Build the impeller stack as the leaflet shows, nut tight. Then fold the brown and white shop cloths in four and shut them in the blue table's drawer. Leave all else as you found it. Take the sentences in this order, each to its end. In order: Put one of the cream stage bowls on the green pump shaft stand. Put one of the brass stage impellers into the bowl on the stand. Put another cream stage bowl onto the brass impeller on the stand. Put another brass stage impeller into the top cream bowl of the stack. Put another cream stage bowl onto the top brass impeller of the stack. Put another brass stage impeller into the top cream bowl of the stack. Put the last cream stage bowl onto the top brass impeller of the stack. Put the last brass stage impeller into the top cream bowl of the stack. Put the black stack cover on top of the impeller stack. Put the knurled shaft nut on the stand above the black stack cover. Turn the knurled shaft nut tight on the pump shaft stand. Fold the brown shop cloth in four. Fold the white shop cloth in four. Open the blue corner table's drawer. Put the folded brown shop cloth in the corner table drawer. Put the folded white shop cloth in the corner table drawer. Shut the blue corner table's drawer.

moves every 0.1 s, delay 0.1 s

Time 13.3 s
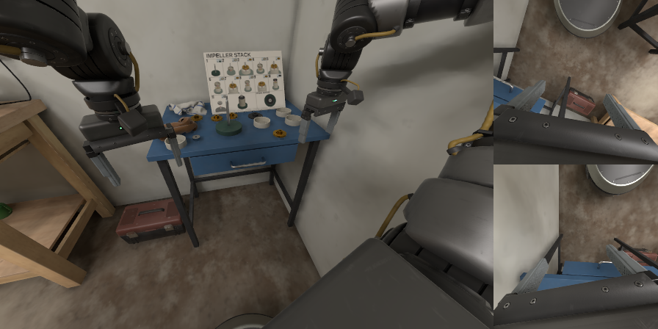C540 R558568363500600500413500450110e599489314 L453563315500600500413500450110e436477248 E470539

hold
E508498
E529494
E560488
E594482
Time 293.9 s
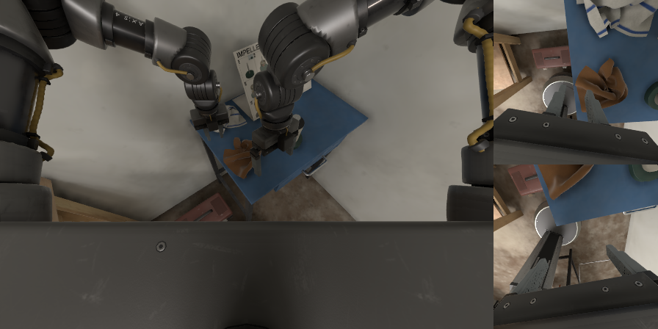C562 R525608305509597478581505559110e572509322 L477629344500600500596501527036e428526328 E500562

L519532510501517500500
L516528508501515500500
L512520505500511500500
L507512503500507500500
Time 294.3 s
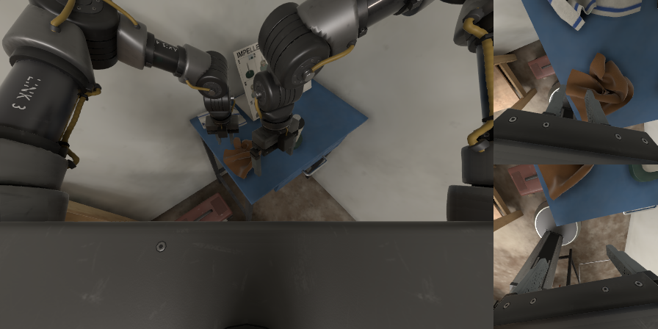C563 R525608305510597478581505559110e573509322 L484642348500600500600500503036e438536331 E500562

L503505502
hold
L500500500
hold
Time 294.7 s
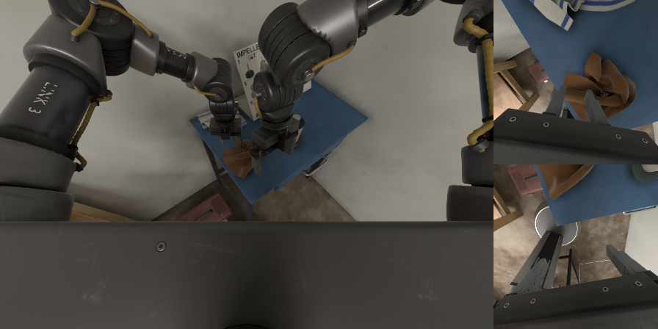C562 R525608305510597478581505559110e573509322 L486646349500600500600500496036e441538331 E500562

hold
L500502500
L500504500
L500508500500501500500
L500512500
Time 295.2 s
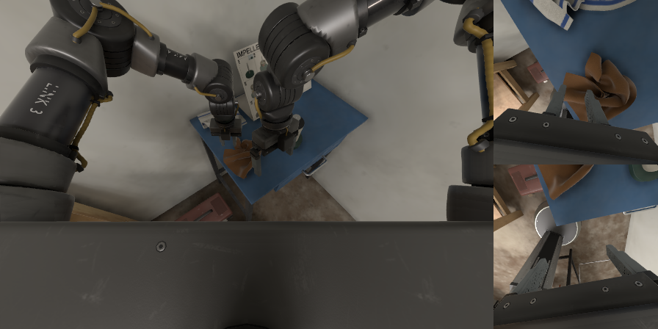C562 R525608305509597478581505559110e573509322 L486647349500600500600500496036e441539331 E500562

L499516500500502500500
L499518500
L499518500500502500500e497519502
L500517500
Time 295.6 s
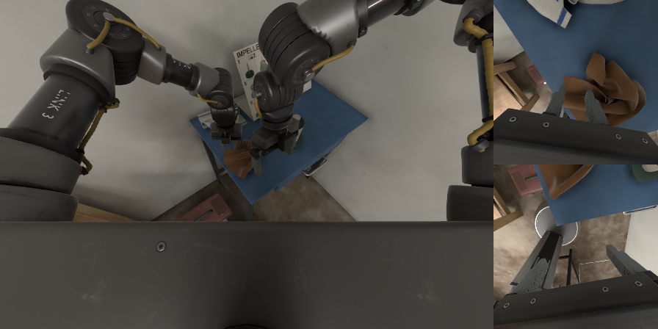C563 R525608305509597478581506559110e573509322 L486653349500600500600500494036e441544332 E500562

L499515500
L500512500
L500508500
L500506500
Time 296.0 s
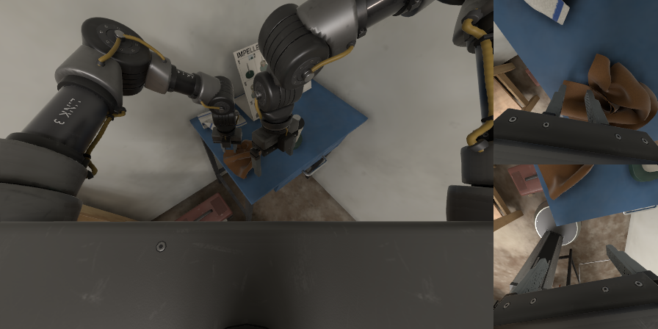C563 R525608305509597478581506559110e573509322 L486659349500600500600500493036e441550332 E500562

L500504500
L500503500
hold
hold
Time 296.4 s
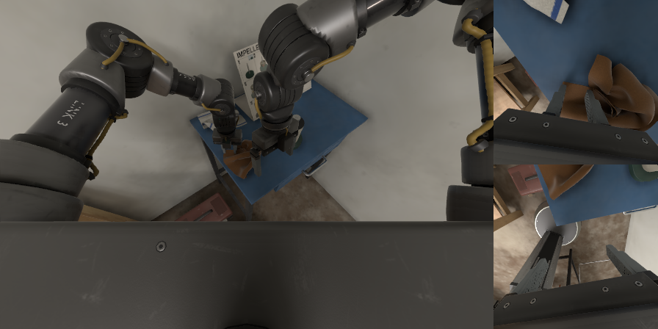C563 R525608305509597478581505559110e573509322 L486661349500600500600500493036e442552332 E500562

hold
L500500500
L500501500
L500503500
L500503500
L500503500
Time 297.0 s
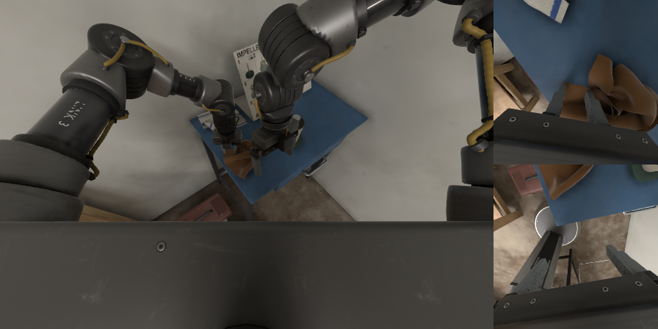C563 R525608305509597478581505559110e573509322 L486661349500600500600500493036e442552332 E500562

L500503500
hold
hold
hold
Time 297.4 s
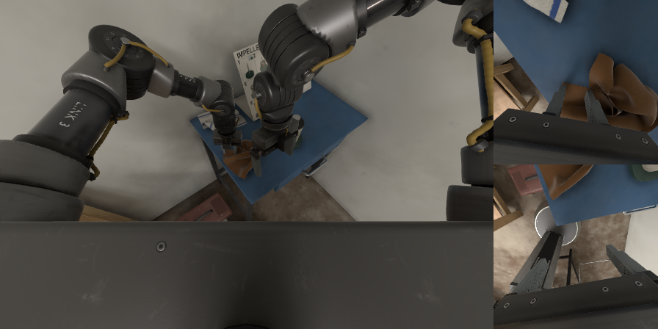C562 R525608305509597478581505559110e573509322 L486662349500600500600500493036e442553332 E500562

L500503500500500500495
hold
hold
L500502500500500500504
L499502500500500501504
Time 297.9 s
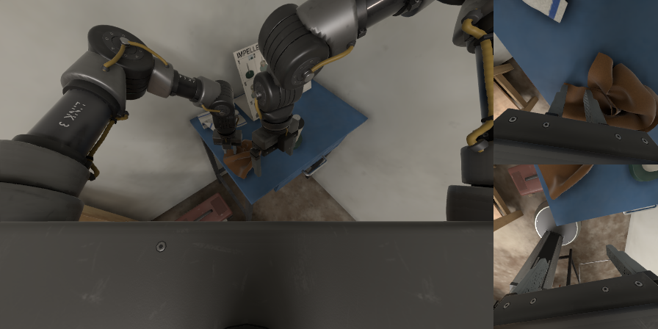C562 R525608305509597478581505559110e572509322 L486662349501600500600499493029e442553332 E500562

L499503500500500501504
L499503499500500501504
L499503499500500500504
L498503500499500500504
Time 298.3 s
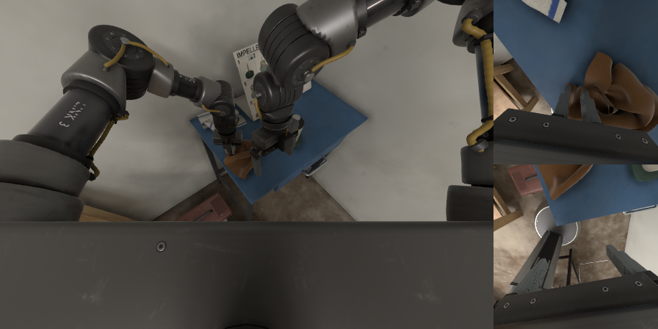C562 R525608305509597478581505559110e572509322 L486662349500600501600500493018e442553332 E500562

L498503500499500501504
L498503500500500501504
L499503500500500501504
L499502500500500500504
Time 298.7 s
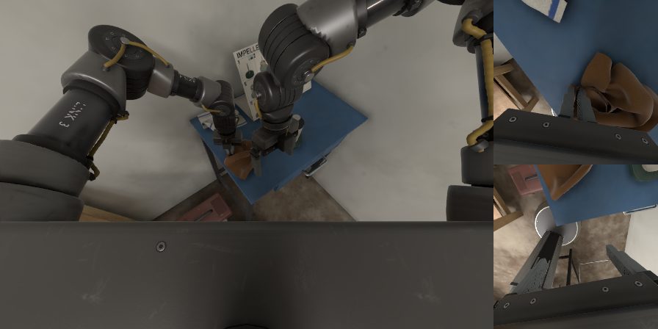C562 R525608305509597478581505559110e572509322 L486662349500600500600500493006e442553332 E500562

L499503500500500500504
L499503500500500500504
hold
hold
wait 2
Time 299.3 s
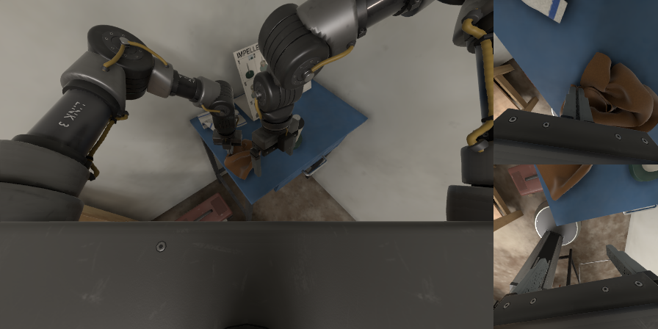C562 R525608305509597478581505559110e572509322 L486662349501600501600500493002e441553332 E500562

hold
hold
L499502499
hold
L499503500
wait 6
R500501500501500500460 L499501500
R500503499502500501460 L499498500499499501500
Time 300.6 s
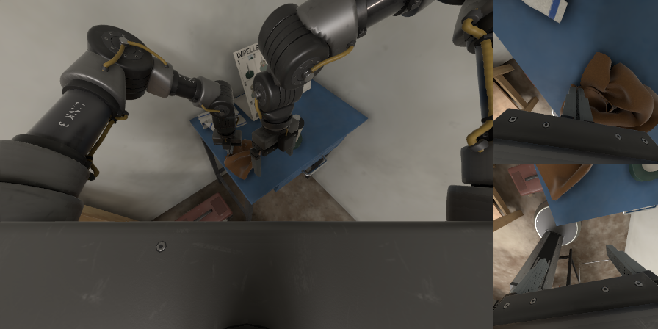C562 R525608305509597478581505559110e572509322 L486662349501600501600499493002e441553332 E500562

R501506497504500501460 L499493501
R502509495506501502460 L499487502
R502511493508501503460 L499480502500498500500
R501512493509501504464 L499477503500496500500
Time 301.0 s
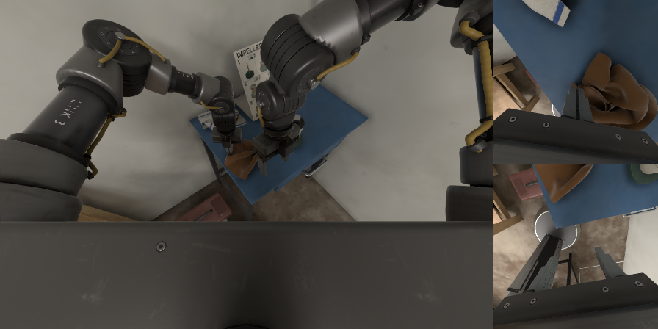C563 R525611304508598484581503558066e572510322 L486658350500600500600500494002e441551332 E500562

R499514494509500504500 L499473505500493501500
R497515496509500504500 L497472506501491501500
R496515497508500504500 L498469508501488501500
R495515498508500505500 L497469509502487501500
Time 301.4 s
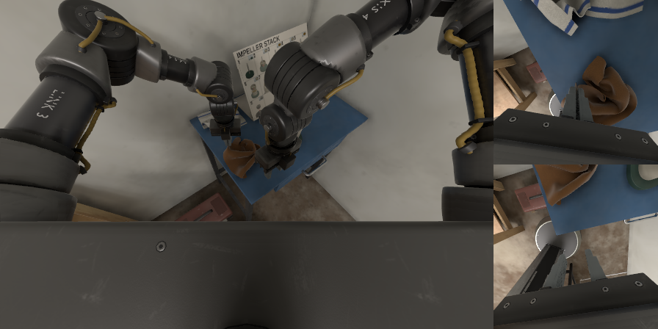C563 R525617302502600497581500558036e571513324 L485647352499600501600501504002e439544332 E500562

R495515498507500505500 L497468510502486501500
R495515498507500505500 L497468510502486501500
R494514498507500505500 L497467510502485501500
R494514498507500506500 L497467510502485501500e500478496
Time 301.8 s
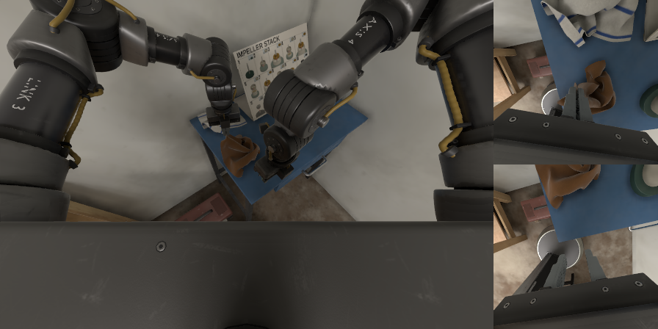C562 R523623301495600506581500558036e567518326 L484635356498600503597502523002e437536331 E500562

R494514498507500506500 L497467510502486501500e501476495
R495514498507500505500 L497468510502486501500
R496513499507500504500 L498472508502488501500
R496511499505500504500 L498476507501490501500
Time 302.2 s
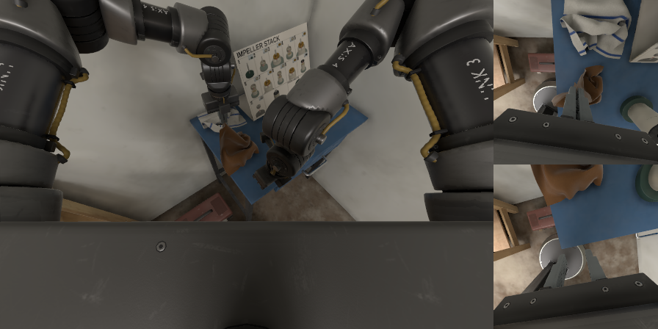C562 R520628301488598516581500558036e561524327 L483621360496600506591502542002e437527329 E500562

R496507499504500503500 L499483505501493500500
R498505499 L499489504501495500500
hold
hold
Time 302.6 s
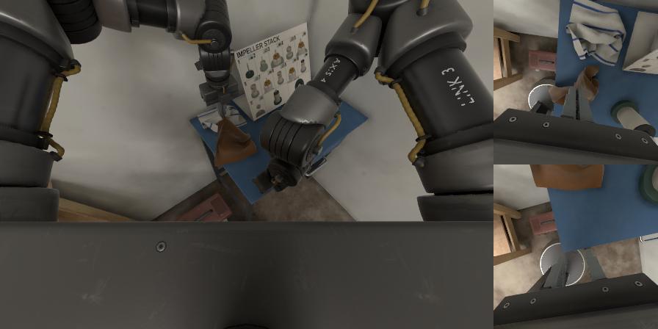C562 R519631300485597521581500558036e556529328 L482615362495600507586501551002e437523328 E500562

L500500500
hold
hold
hold
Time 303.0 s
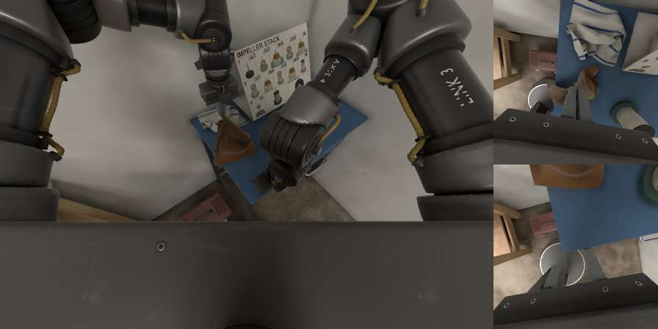C563 R519631300485597521581500558036e556529328 L482615362495600507586501550002e437523328 E500562

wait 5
R498500501500502500500 L502500502501501500500
R496500503500504501500 L506500505502502499500
R492500505499507501500 L511499510503505497500
R489500507497510501500e498495498 L516499515505508496500
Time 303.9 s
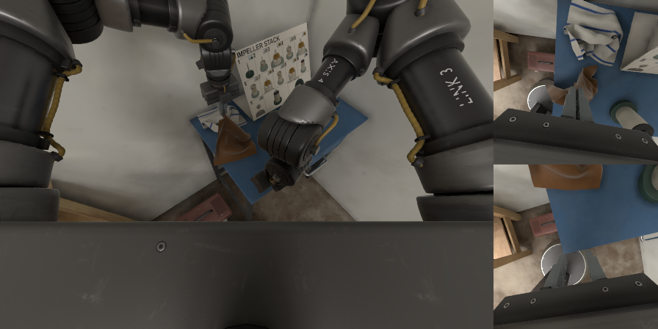C562 R518631301485597521583501555036e556528328 L484615363496600508587500549002e438523328 E500562

R486500509496513501500 L520499519506511495500
R484500510496515501500 L523499521507513494500
R482500510496516502500 L524498523508513493500
R482500510496516502500 L525499523508513493500
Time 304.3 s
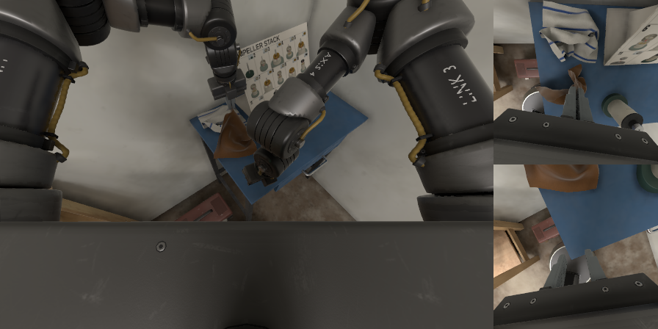C562 R512631305488598518592504539036e555527327 L492614371504599516594490534002e440524328 E500562

R483500510496515501500 L524499522508513493500
R483500510496515501500 L523500521508513493500
R483501510497515502500 L520503517507511494500
R484503510498513502500 L516507512505508496500
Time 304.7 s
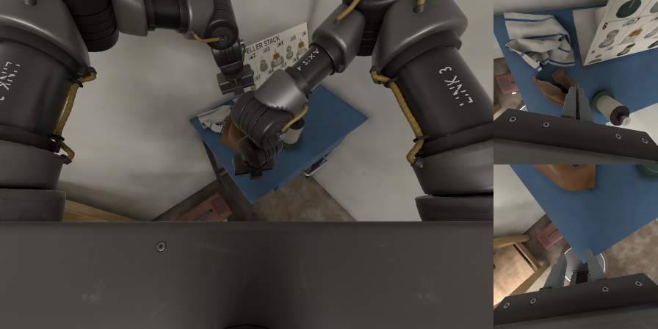C562 R505631309489598515598508515036e552528327 L502615380518595525597478514002e442527329 E500562

R487505509498511501500 L510510506503505497500
R490505507498508501500 L505512501502503498500
R493504504499506501500 L501511499
R495503502 L500507498
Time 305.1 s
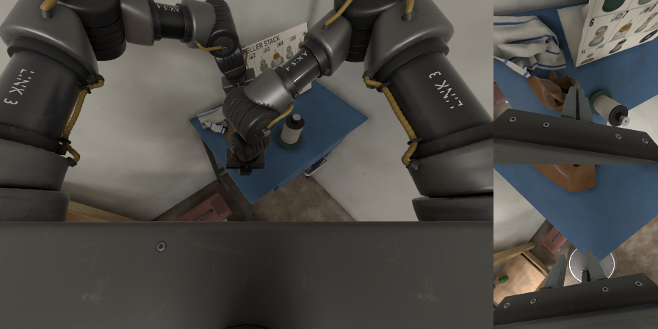C563 R501633312490598514599510503036e551530327 L505619381522594527596475508002e442530330 E500562

L500503498
hold
R501500500500501500500
hold
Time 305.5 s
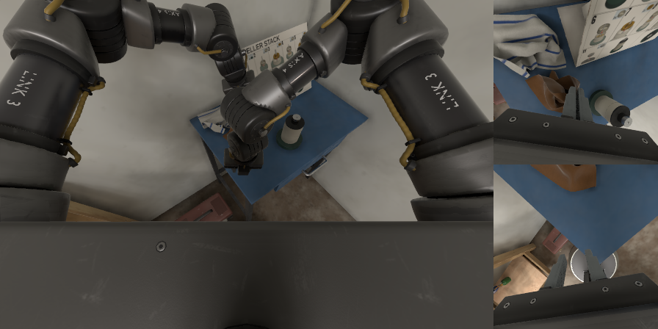C562 R500634313490598514599510502036e550531327 L505620381522594527596475508002e442532330 E500562

hold
hold
hold
L502503500
L505507501501501499500
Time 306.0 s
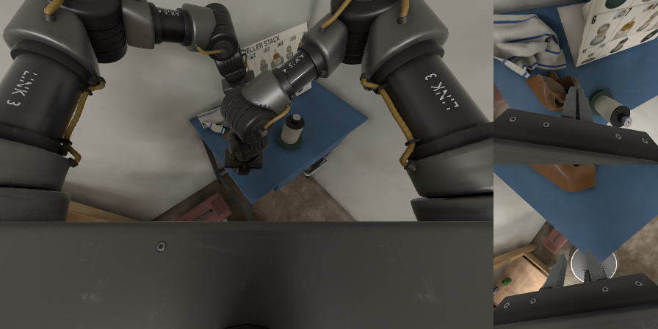C562 R500634313490598514600510501036e550531327 L505620381522594527596475508002e442532330 E500562

L509514501501501498500
L513519502502500497500
L517525503502500497500
L519528503503500497500e515522502
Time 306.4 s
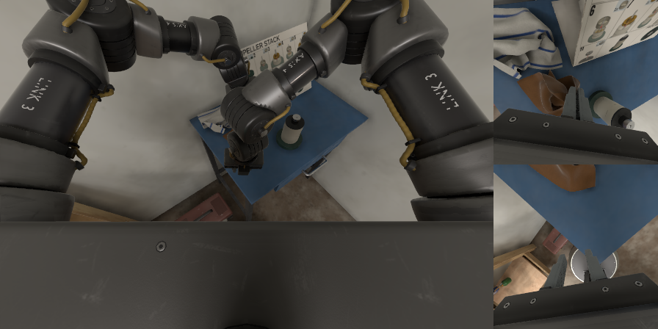C563 R500634313490598514600510501036e550531327 L509626382525593528596472507002e443536331 E500562

L519530503503500497500e514522501
L518529503503500497500
L515529503
R499500500 L513528503
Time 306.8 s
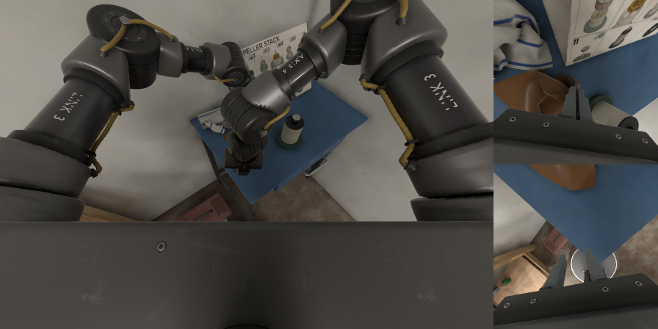C562 R500634313490598514600510501036e550531327 L516638383528591531595468506002e449545331 E500562

L512528504
L512528503
L510525503
L509521502
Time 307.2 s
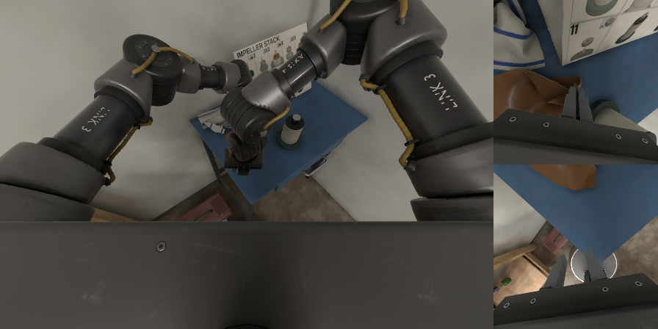C563 R500634313490598514600510501036e550531327 L521649384529591531595468506002e456556330 E500562

L506515502
L504510501
hold
hold
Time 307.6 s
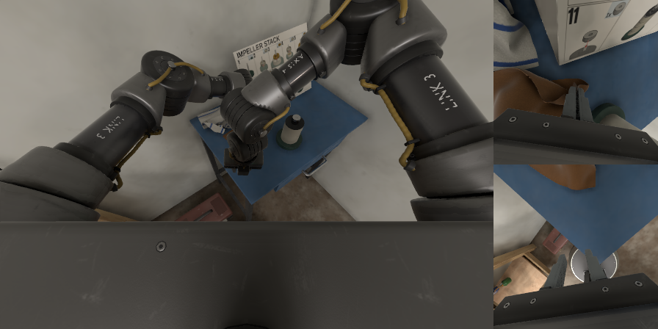C563 R500634313490598514600510501036e550531327 L524655385529591531595468506002e461562329 E500562

hold
L500500500500500500533
hold
hold
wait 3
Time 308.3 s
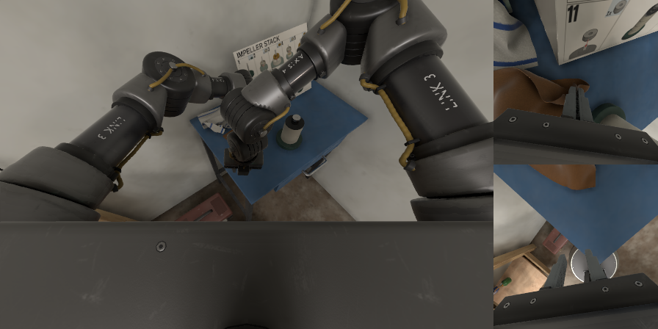C563 R500634313490598514600510501036e550531327 L524655385529591531595468506006e461562328 E500562

hold
hold
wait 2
L499496499
L498492499
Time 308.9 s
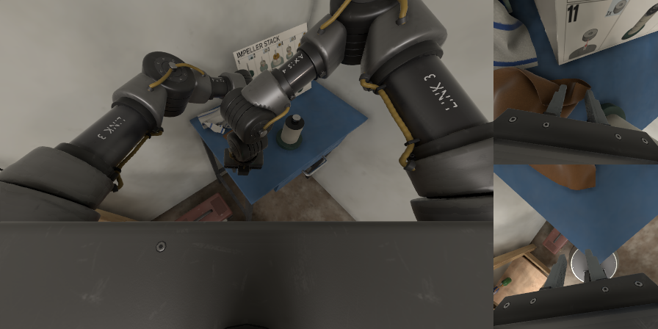C563 R500634313490598514600510501036e550531327 L524655385529591531595468506035e461562328 E500562

L497486498
L495480496
L491475495499498500500
L488474493498497501500
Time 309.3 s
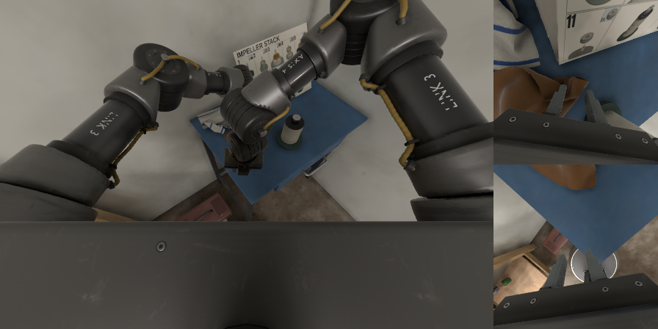C563 R500634313490598514599510501036e550531327 L523650384529590532595468506035e458558330 E500562

L483478491497494502500
L478482490495492503500e485479503
L472487488493488503500e484481502
L468490486492486504500
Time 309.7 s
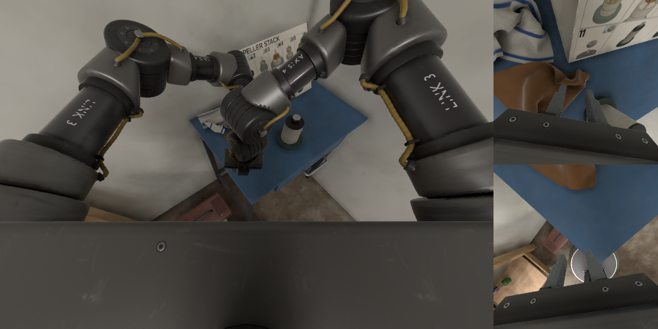C562 R500634313490598514599510501036e550531327 L516641381524592530594470514035e452549331 E500562

L465492485491485505500
L466494484491485505500
L466493485491485505500
L467493485491485505500
